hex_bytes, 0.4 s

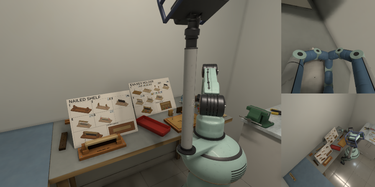R 420 600 1440, -65 31 69, 58 -38 72, 0, tips 0 -6 133, 6 3 133, -6 5 133. Base. Camera 634, 0 35 94, 100 0 0

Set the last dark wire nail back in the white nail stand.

81A80B816800800800FFF8008008007FA812803800800800800800800
